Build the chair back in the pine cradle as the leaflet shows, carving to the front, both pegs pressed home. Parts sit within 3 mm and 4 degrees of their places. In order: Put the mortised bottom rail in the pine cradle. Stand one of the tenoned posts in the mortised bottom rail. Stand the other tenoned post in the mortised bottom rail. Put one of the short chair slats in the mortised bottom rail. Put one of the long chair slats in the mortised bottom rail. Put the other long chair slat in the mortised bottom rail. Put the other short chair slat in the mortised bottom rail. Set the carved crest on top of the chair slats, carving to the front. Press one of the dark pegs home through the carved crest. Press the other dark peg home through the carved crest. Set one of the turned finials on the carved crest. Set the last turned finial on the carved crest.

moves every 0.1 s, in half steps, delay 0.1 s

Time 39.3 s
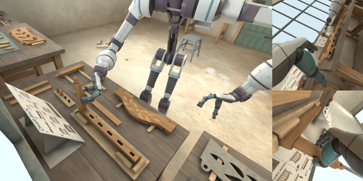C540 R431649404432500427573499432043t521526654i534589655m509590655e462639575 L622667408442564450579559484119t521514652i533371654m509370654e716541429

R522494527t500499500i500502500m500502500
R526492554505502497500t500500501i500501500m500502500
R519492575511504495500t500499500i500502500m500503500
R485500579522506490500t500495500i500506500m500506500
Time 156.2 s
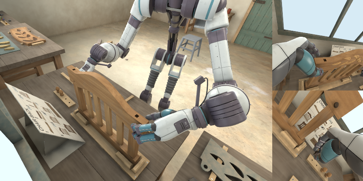C540 R424654431463593494460478411005t521543653i535570655m509567655e476649563 L511606330443565550566500575048t521475654i534407655m509407654e627621400

R608472457500478531500 Lt500490500i500511500m500511500
R603472450500478531500 Lt500496500i500505500m500505500
R600474445500478531500 Lt500496500i500505500m500505500
R596472440500476531500 Lt501497499i500501500m500501500
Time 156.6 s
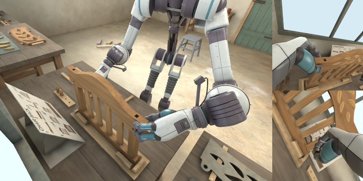C540 R445648422445582487480471406005t521543653i535570655m509567655e483651561 L511606330443565550566500575028t521466654i534418655m509417655e627621400

R593474435500476531500 Lt501486496i499506498m500506498
R588472433500476531500 Lt502477492i498511497m499510496
R586474430499478530500e505508451
R582472427499476530500 Lt502479494i499512497m499511496
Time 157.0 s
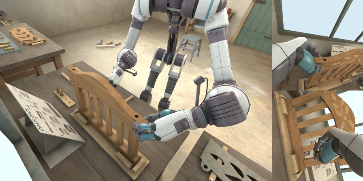C540 R463641408431568477501469405005t521543653i535570655m509567655e487654553 L511606330443565550566500575023t521462653i533419654m509419654e627621400

R581474425500476531500 Lt502480494
R581476423500476531500 Lt502481494m500510496
R578474422498476532500 Lt502482495i499510497m500508497
R576474423498476532500 Lt502484495i499509497
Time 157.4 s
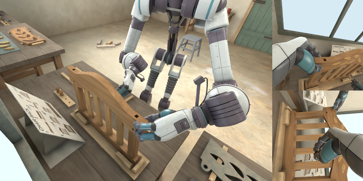C540 R479635393422552465522471407005t521543653i535570655m509567655e488655541 L511606330443565550566500575023t521463653i534420654m509420654e627621400

R576476423500476531500e486494434 Lt501485496i499508498m499507498
R576476423500476531500e482490431 Lt501486496m499506498
R577474425500476531500e483488428 Li499507498
R579474429500476531500 Lt501487497
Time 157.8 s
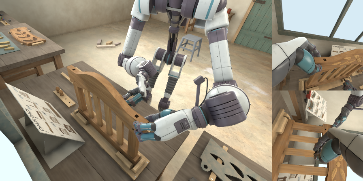C540 R494629377418533452543478412005t521543653i535570655m509567655e487654527 L511606330443565550566500575023t521463653i534420654m509420654e627621400

R581474434500474531500 Lm500506498
R586472439500474531500
R586474443499476530500
R572476443500478527500
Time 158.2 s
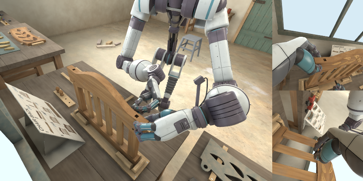C540 R511622363422514439560490421005t521543653i535570655m509567655e485652513 L511606330443565550566500575023t521464653i534420654m509420654e627621400

R554480441500480522500e480476436 Lt501488497i499506499m500505498
R518486440501486515500e472474442
R491492444500492509500e474476455
R477498458 Lt501489497
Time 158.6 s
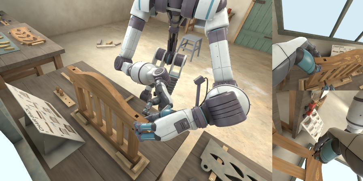C540 R521618352427503431569499427005t521543653i535570655m509567655e483648501 L511606330443565550566500575023t521464653i534420655m509420654e627621400

R481500474 Lt501490497m499504498
R490500489500498500500 Li499505499
R496500497 Lt500491498m500504499
Lt501488497i499506498
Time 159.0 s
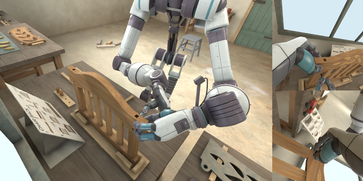C540 R518617347428502430570500428005t521543653i535570655m509567655e481645497 L511606330443565550566500575024t521464653i534420655m509420654e627621400

Ri498493498 Lt501486497i499507498m500506498
hold
R497500499 Li499507498
R493498495497498504500 Lt501487497
